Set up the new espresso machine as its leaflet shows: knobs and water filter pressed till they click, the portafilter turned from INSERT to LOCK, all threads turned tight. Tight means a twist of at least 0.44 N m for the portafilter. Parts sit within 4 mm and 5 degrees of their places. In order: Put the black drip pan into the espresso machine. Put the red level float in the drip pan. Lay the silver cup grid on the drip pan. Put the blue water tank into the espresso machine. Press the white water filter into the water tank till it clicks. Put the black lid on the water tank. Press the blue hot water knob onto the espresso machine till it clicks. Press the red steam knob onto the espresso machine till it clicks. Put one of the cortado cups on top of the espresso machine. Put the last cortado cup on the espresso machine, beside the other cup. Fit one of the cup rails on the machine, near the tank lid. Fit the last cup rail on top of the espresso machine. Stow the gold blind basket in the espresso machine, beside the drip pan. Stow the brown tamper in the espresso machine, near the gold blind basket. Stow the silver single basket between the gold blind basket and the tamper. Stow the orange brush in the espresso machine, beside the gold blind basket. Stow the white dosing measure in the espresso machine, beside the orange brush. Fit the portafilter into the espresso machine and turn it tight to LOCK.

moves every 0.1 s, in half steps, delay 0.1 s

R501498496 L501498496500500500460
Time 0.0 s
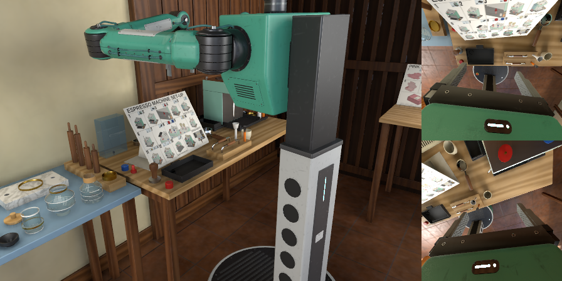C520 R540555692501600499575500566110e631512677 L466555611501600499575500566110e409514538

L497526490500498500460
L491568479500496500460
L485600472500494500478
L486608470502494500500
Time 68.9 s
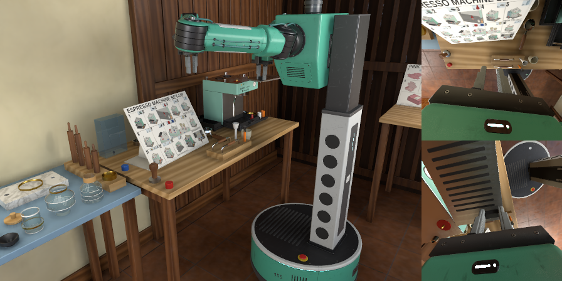C520 R567582699500600499570500428029e604512781 L475556632500600500575500566025e483510539

R519592462500490500500e454568484
R512594469500492500500e462570481
R505598474500494500500e468570482
R499598480502496500500
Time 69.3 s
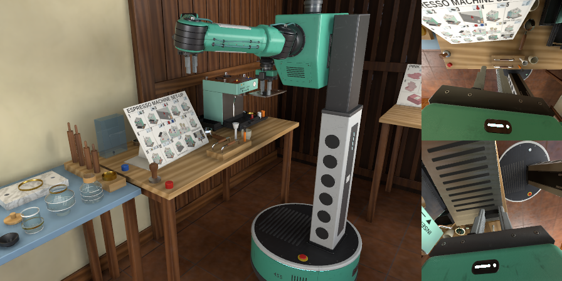C520 R569599692500600499574499433029e597523778 L475556632500600500575500566025e483510539

R496598483
R494598485500498500500
R492600487500496500500e489568478
R492600487e485562474
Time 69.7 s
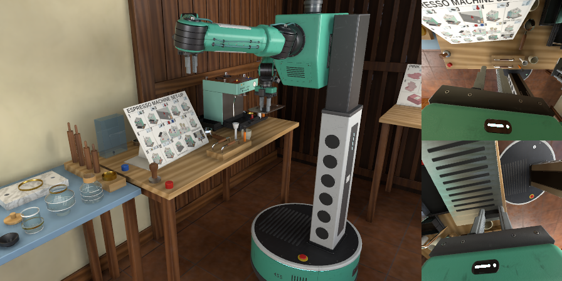C520 R568621688500600499576499435029e593539774 L475556632500600500575500566025e483510539

R494592487502498500500e487558474
R494582487502498500500e491552477
R495564491e494540481
R499546496e498528488
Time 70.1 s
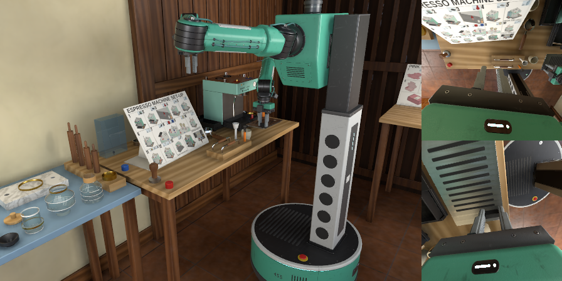C520 R566641685501600499578499437029e591552768 L475556632500600500575500566025e483510539

R500524498e499514494
Re498502498
R502498500500498500500
hold
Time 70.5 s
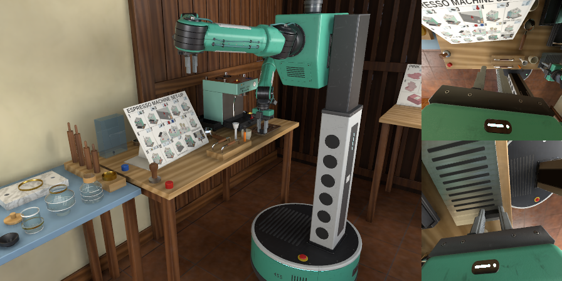C520 R566648684500600499578499437029e591555766 L475556632500600500575500566025e483510539

hold
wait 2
R504500501502500500500
R504502502
R504506502504500501500
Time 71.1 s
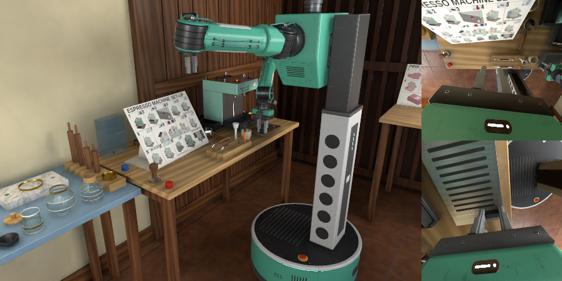C520 R566648684500600499578499438029e591555766 L475556632500600500575500566025e483510539

R504506502
R504508501
R502506502
R502506502
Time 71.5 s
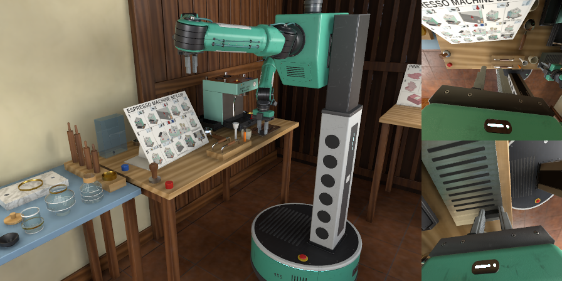C520 R566650685500600500578500438029e591557766 L475556632500600500575500566025e483510539

R502504500
R502502500
R502502500
R502502500
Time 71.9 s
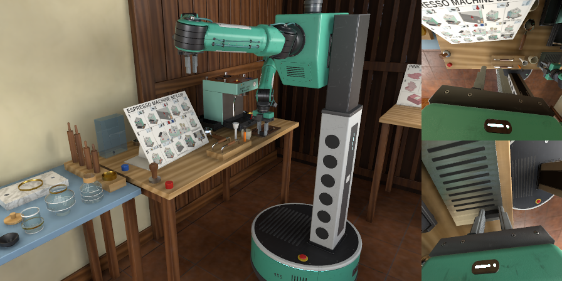C520 R566651685500600500578500438029e591557765 L475556632500600500575500566025e483510539

R502502498
R502502498500500502500
R502498500502500500500
R502498500500500500500
